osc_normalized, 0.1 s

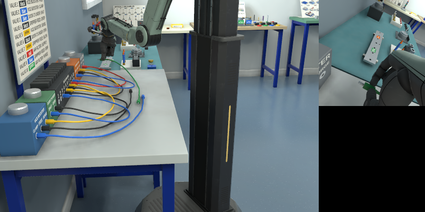R 194 -641 923, 20 -3 -98, -48 -87 -7, 0, tips 23 42 129, 25 68 131, 8 54 77, -14 51 68. Base. Camera 783 1239 1357, -42 -84 -35, -89 45 -1

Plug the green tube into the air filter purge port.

[0.048, -0.012, -0.046, -0.001, 0.004, 0.024, 0.99, 0.000, 0.000, 0.000, 0.000, 0.000, 0.000, 0.000, 0.000, 0.000, 0.000, 0.000, 0.000, 0.000, 0.000, 0.000]
